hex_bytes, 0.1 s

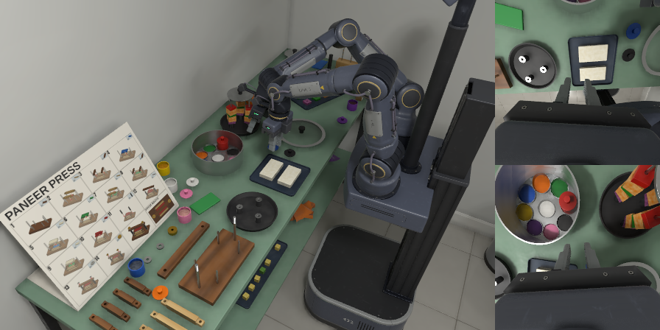R 24 946 1297, -29 95 8, 27 0 96, 26. L 103 881 1104, -3 100 2, 62 0 79, 26. Base. Camera 1067, 1 66 75, 100 -1 0

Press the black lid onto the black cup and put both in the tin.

6DE82B7FF80B7D77D4C2C800800800800800800C3E800800800
